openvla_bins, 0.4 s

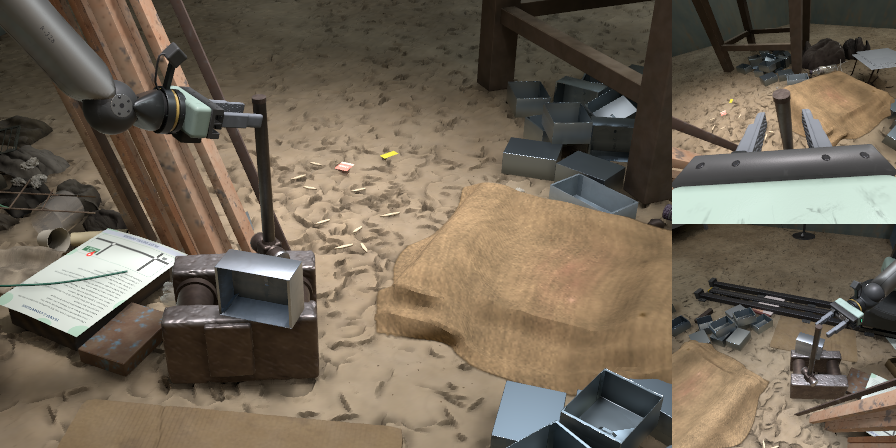R -143 -172 1351, 78 -3 62, 58 41 -70, 46. Base. Camera 951, -2 -86 -51

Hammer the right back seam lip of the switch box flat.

156 126 150 127 128 128 107 128 128 128
